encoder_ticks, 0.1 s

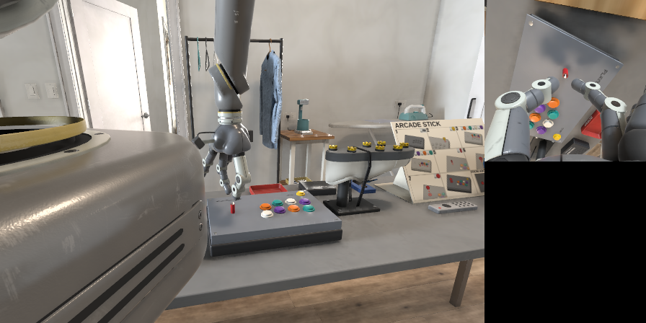R joints 12 43 26 111 -42 39 -30, 563 80 132, 1 1 -100, 58 82 1, 19, tips 0 -22 176, 30 124 157, 0 20 178, -30 124 158. Torso joints 850. Base. Camera 10 -178 377, 89 37 -27, 38 -93 -2
2190,2535,2343,3306,1572,2488,1704,19,0,-22,176,30,124,157,0,20,178,-30,124,158,850,0,0,2048

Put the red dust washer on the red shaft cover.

2189,2535,2343,3302,1571,2497,1700,19,0,-22,176,30,125,157,0,20,178,-30,125,157,850,0,0,2048
